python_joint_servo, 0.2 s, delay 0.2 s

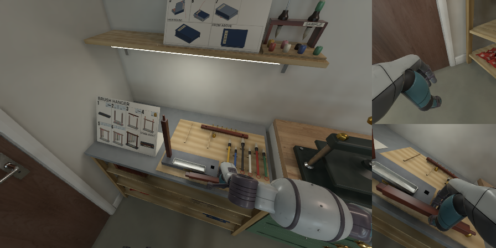R joints 32 57 -65 137 5 -85 90, 424 -183 861, 3 6 -100, 96 -27 1, 18, tips 22 41 152, 30 79 154, 5 80 154. L joints -6 24 -43 68 -42 -61 155, 216 324 365, 26 1 -97, -25 -97 -7, 40, tips 21 -27 153, 30 -88 154, 6 -88 155. Torso joints 553. Base. Camera 130 -3 1537, 72 -2 -70, -3 -100 0
right.servo_j([0.566, 1.003, -1.127, 2.396, 0.080, -1.482, 1.575])
right.gripper.move(0.018)
right.move_thumb(0.022, 0.041, 0.152)
right.move_index(0.030, 0.079, 0.154)
right.move_middle(0.005, 0.080, 0.154)
left.servo_j([-0.103, 0.412, -0.748, 1.179, -0.735, -1.070, 2.707])
left.gripper.move(0.040)
left.move_thumb(0.021, -0.027, 0.153)
left.move_index(0.030, -0.088, 0.154)
left.move_middle(0.006, -0.088, 0.155)
torso.move(0.553)
base.move(0.000, 0.000, 0.000)

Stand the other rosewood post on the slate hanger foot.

right.servo_j([0.782, 0.882, -1.225, 2.388, 0.158, -1.610, 1.158])
right.gripper.move(0.003)
right.move_thumb(0.026, 0.075, 0.138)
right.move_index(0.029, 0.054, 0.145)
right.move_middle(0.006, 0.070, 0.150)
left.servo_j([-0.104, 0.411, -0.749, 1.176, -0.735, -1.069, 2.708])
left.move_thumb(0.022, -0.027, 0.153)
left.move_index(0.030, -0.088, 0.155)
left.move_middle(0.006, -0.088, 0.154)
